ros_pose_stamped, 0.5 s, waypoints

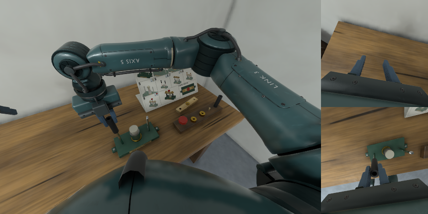R 360 117 196, 0 0 -100, 34 -94 0, 21. L 450 497 206, 55 19 -81, 34 -94 1, 50. Base. Head -11 46. Camera 108 -15 499, 68 -13 -72, -18 -98 0
right_pose: {position: {x: 0.3604, y: 0.1168, z: 0.1961}, orientation: {x: -0.985, y: -0.172, z: -0.002, w: 0.000}}
right_gripper: {position: 0.0206}
left_pose: {position: {x: 0.4495, y: 0.4972, z: 0.2064}, orientation: {x: -0.938, y: -0.164, z: -0.303, w: 0.049}}
left_gripper: {position: 0.0504}
base: {forward: 0.0000, left: 0.0000, turn_left: 0.000}
head: {pan: -0.184, tilt: 0.805}

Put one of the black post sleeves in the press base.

right_pose: {position: {x: 0.3608, y: 0.1168, z: 0.1445}, orientation: {x: -0.985, y: -0.172, z: -0.001, w: -0.001}}
right_gripper: {position: 0.0000}
left_pose: {position: {x: 0.4496, y: 0.4973, z: 0.2066}, orientation: {x: -0.938, y: -0.164, z: -0.303, w: 0.049}}
base: {forward: -0.0002, left: -0.0002, turn_left: 0.000}
head: {pan: -0.183, tilt: 0.804}
